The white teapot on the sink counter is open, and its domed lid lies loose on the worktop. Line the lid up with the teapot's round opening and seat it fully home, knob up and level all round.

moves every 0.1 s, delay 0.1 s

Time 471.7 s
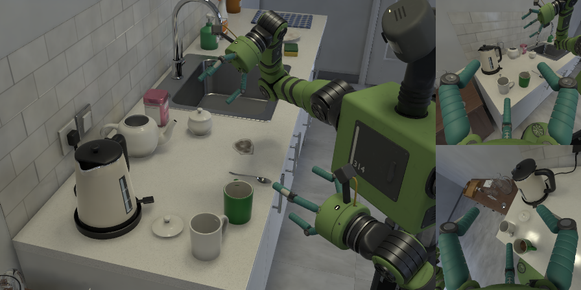C533 R496633517431550447444511582102e546664584 L536640422441507580570456556102e620681358

hold
R498505497501500499500
R494513492503500497500
R488526484505500495500
R481538476508501493495
R477547470510501492500
R476553466511501490487
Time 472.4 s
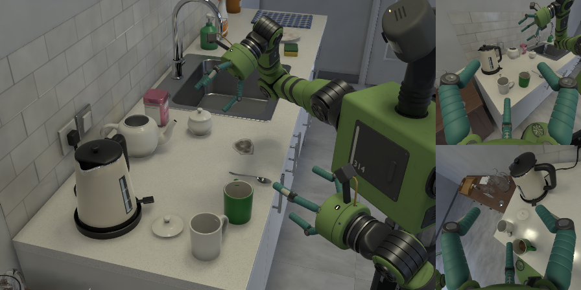C533 R492641512434557450445509583097e545661584 L536640423441507580570456556102e620681358

R478557464512501490500
R481560464512501489483
R482561465513501489500
R483563468513501489483
R482564470513501488500
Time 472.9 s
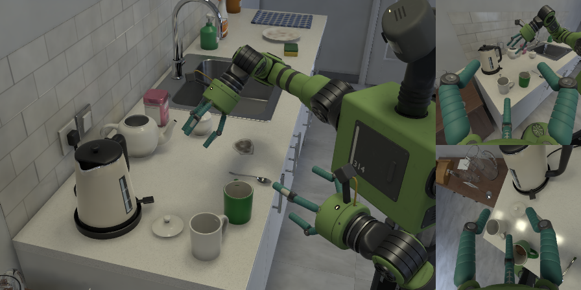C533 R485661499442571461447504585071e538649583 L536640422441507580570456556102e620681358

R481565473513501488486e460456469
R480566475513501488500e457458459
R479567478513501488500e457461452
R479565481513500488500e459461445
R479562485513501489500e462465440
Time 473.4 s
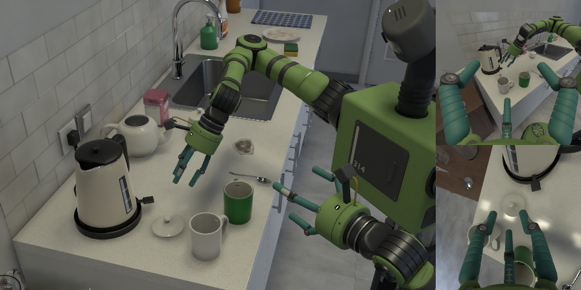C533 R477687489454586476448497586046e522632570 L536640422441507580570456556102e620681358

R482553490511501491500e470471445
R486541494508501493500e478479453
R490526497505500496500e486487466
Re493492481
R497505499501500499500
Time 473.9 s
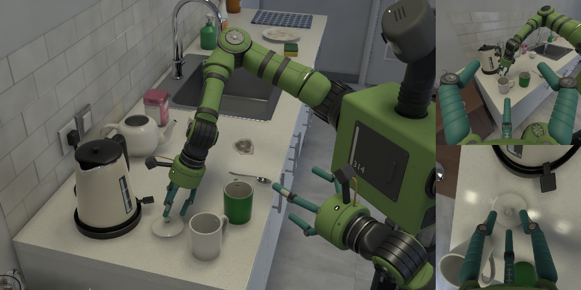C533 R470707484466593489448491585046e510620549 L536640422441507580570456556102e620681358

R499502500
hold
hold
R499500500500500500491
R497504499
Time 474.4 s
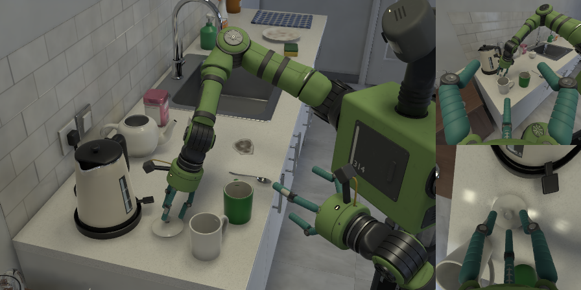C533 R470708484466594489448491585046e510620548 L536640422441507580570456556102e620681358

R494508498500500500487
R493511498
R494511498e496500491
hold
hold
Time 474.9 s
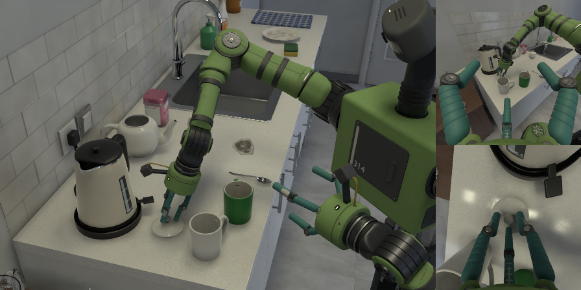C533 R468711484466594489448491585033e509621546 L536640422441507580570456556102e620681358

hold
R500500500500500500474
hold
hold
hold
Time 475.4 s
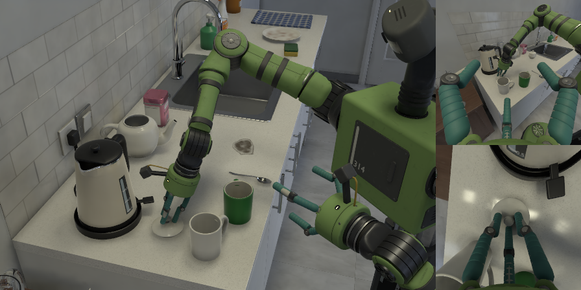C533 R468712483466594489448491585020e508620545 L536640422441507580570456556102e620681358

R500499500
R501493501
R503484503
R506469507500502500500
R509457514500504500500
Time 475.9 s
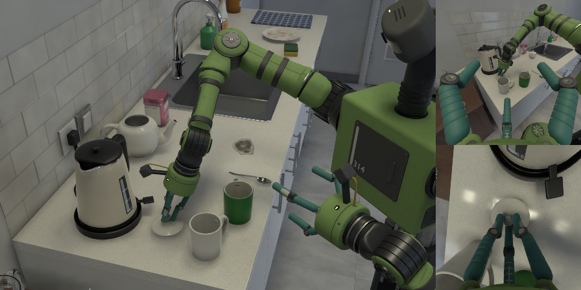C533 R468710484466594489448491585019e509620545 L536640422441507580570456556102e620681358

R510449523500508500500
R510446533500511500500
R507448544500513500500
R504453552500514500500
R500460558500515499500
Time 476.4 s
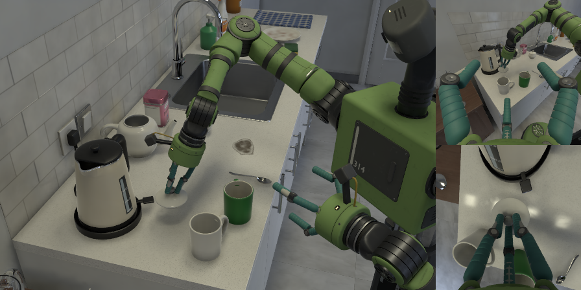C533 R471691493465593493457491590019e518615558 L536640422441507580571456556102e620681358

R496467562501515499500e528532543
R491473565501515499500
R486478566501515500500
R482483567501515500500
R478487567501516500500
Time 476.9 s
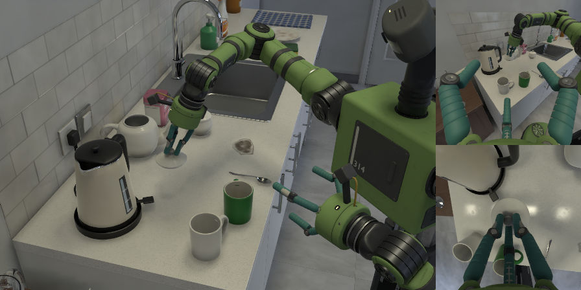C533 R468677520464593500478492597019e531631577 L536640422441507580571456556102e620681358

R474491566501516499500
R469493566501516499500
R465495564501515499500
R462496562501515500500
R460498558501515500500
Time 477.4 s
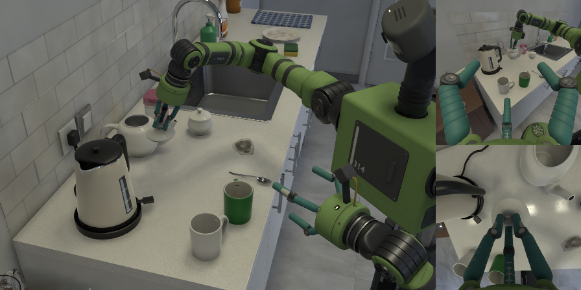C533 R457673545466594507497492600019e532638579 L536640422441507580570456556102e620681358

R461499552501514501500
R465498542501511501500
R471499532501509501500
R478499522501506501500
R484499515501504501500
